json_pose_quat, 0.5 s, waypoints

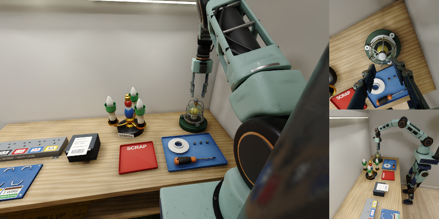R 657 -111 226, 0 0 -100, -17 -99 0, 47. Base. Camera -87 187 580, 85 -13 -51, -14 -99 2
{"arm": {"position": [0.657, -0.111, 0.226], "rotation": [0.002, 0.996, -0.085, -0.002], "gripper": 0.047}, "base": [0.000, 0.000, 0.000]}

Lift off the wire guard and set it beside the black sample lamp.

{"arm": {"position": [0.674, -0.115, 0.214], "rotation": [0.000, 1.000, 0.011, 0.001]}}
